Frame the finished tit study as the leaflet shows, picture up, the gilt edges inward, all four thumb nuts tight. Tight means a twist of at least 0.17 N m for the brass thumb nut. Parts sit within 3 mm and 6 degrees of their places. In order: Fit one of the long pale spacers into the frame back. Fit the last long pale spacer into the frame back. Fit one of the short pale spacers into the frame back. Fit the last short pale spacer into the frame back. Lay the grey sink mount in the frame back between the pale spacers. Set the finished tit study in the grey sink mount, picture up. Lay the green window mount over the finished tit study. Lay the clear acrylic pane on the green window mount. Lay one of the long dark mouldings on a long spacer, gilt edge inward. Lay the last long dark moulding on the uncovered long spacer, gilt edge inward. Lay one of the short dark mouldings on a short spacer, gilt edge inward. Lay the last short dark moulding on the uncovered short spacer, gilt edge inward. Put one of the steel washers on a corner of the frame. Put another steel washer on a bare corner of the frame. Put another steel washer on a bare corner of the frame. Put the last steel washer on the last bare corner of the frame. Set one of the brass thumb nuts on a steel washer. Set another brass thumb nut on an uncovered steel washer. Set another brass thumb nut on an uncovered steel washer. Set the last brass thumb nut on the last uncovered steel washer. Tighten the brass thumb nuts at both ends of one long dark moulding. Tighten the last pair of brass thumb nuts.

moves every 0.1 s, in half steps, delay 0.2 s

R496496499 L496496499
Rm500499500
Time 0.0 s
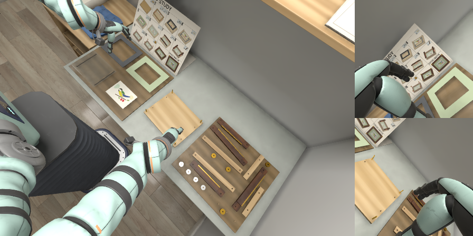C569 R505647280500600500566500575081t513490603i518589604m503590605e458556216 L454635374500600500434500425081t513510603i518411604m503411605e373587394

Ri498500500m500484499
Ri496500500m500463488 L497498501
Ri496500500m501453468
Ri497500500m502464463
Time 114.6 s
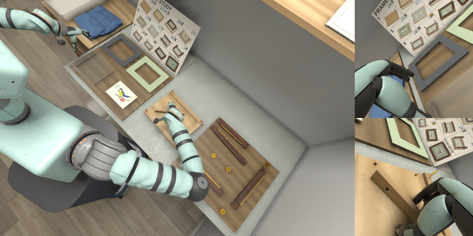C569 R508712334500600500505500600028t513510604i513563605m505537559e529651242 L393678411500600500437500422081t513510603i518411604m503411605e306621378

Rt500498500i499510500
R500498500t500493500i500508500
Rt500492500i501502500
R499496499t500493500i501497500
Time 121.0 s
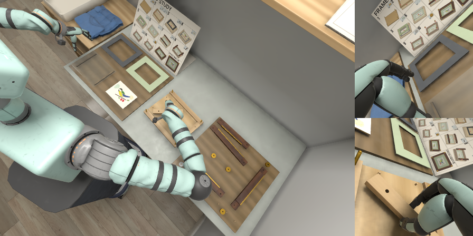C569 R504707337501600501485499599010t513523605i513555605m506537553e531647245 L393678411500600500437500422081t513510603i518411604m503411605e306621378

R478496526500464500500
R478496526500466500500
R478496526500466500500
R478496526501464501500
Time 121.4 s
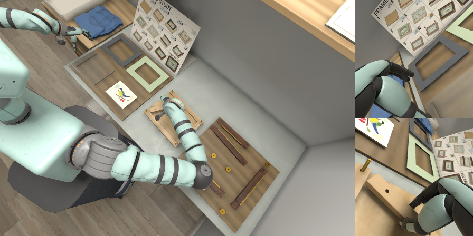C569 R499707343501600501459500591010t513523605i513555605m506538553e532648254 L393678411500600500437500422081t513510603i518411604m503411605e306621378

R479498525501464499500
R482500522501470499500
R484500518500476500500
R490498510
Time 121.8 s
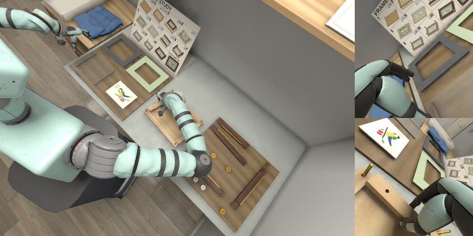C569 R495707349501600501437500578010t513523605i513555605m506538552e532651263 L393678411500600500437500422081t513510603i518411604m503411605e306621378

R496498501500496500500
R500498497
hold
hold
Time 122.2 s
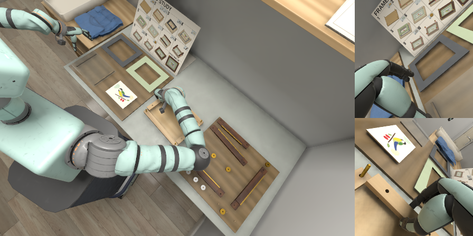C569 R493708350501600501433500574010t513523605i513555605m506538552e532651265 L393678411500600500437500422081t513510603i518411604m503411605e306621378

R500500497
R500502497
R500504497500498503500
hold
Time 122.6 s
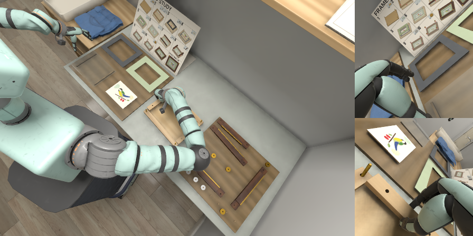C569 R494708350501600501433500574010t513523605i513555605m506538552e531652265 L393678411500600500437500422081t513510603i518411604m503411605e306621378

R499500499
R499498499
hold
hold
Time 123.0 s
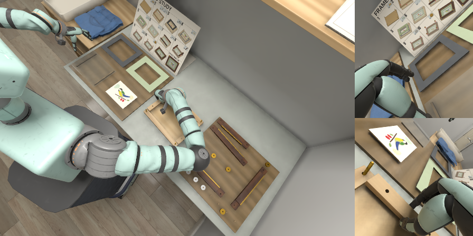C569 R494709350500600501432499573010t513523605i513555605m506538552e531652265 L393678411500600500437500422081t513510603i518411604m503411605e306621378

hold
R499498499499500501500
R499500499
R499502499
R499502499
R499502499
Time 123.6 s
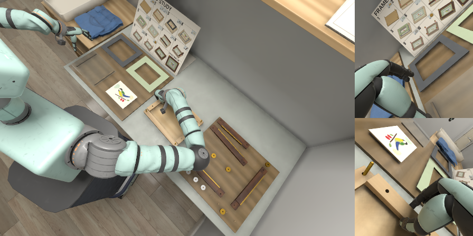C569 R494710350499600500432499573010t513523605i513555605m506538552e531653265 L393678411500600500437500422081t513510603i518411604m503411605e306621378

R500502497
R500502497
hold
hold
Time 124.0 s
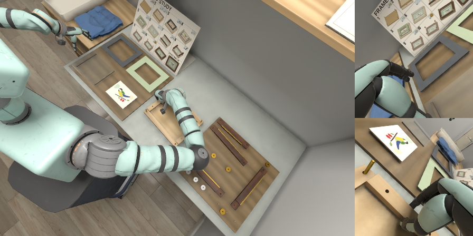C569 R494710350499600500432499573010t513523605i513555605m506538552e531653265 L393678411500600500437500422081t513510603i518411604m503411605e306621378

hold
R499502499499500501500
R499506499t500509498i502491498
R499504499499498501500t500503499i501497499
Rt500499500i500501500
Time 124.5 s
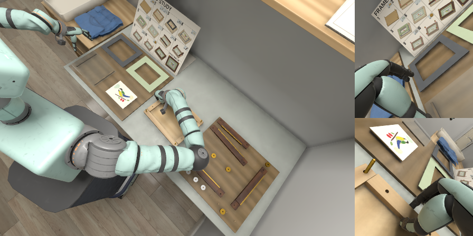C569 R494711350498600500432499573010t513523605i513555605m506538552e531654266 L393678411500600500437500422081t513510603i518411604m503411605e306621378

R499498499500500500500t500498500
Rt500498500i499502500
Rt500497500i500502500
Rt500495500i500505500m500500502
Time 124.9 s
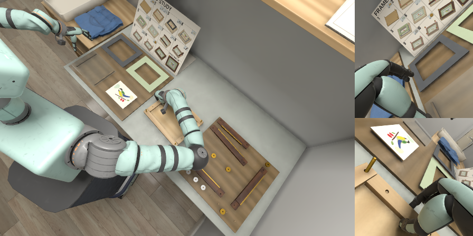C569 R493712350498600499432499573014t512521604i512558605m506538552e531654266 L393678411500600500437500422081t513510603i518411604m503411605e306621378

Rt500494500m500499505
Rm500498506
Rt500496500i500501500m500499506
Rm500500505
hold
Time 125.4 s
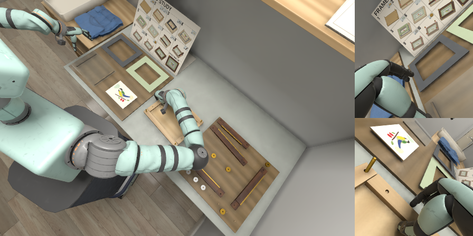C569 R493712350498600499432499573020t512516604i512562605m506536559e531654266 L393678411500600500437500422081t513510603i518411604m503411605e306621378

Rt501499500
Rm500500501
Rt501500500
hold
Li499500500m500506500
Rt500501501 Li498500500m500528495
Li496500500m501547477
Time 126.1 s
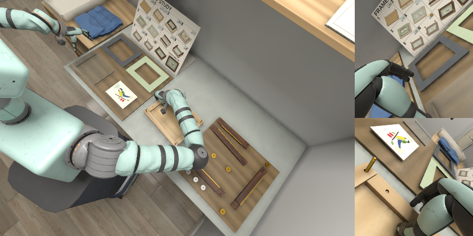C569 R493712350498600499432499573021t513515604i512562605m506536562e531654266 L393678411500600500437500422081t513510603i518411604m503412605e306621378

Rt500502500 Li496500500m502543464
Lm503524467
Lm502508481
Rt500502500
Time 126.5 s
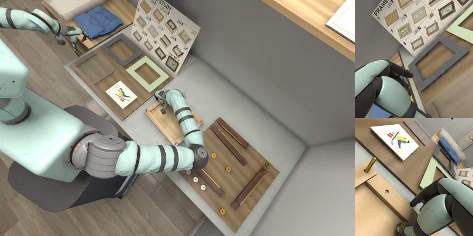C569 R493712350498600499432499573021t513516605i512562605m506536562e531654266 L393678411500600500437500422062t513510603i514411604m505460578e306621378

Lm500501495
R500496497 L501500504
R500478497 L511514539496502493500
R500456500t499498500i500502500 L523528574491504487500
